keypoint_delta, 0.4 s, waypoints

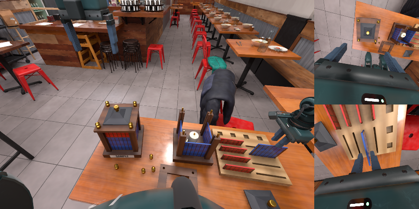R 517 491 310, 0 100 0, 15 0 99, 22. L -183 130 402, 0 100 0, 99 0 -17, 110. Base. Camera 640, 0 66 75, 100 0 0

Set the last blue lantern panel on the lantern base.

R500546500500500499501500499 L500500500 B500500500
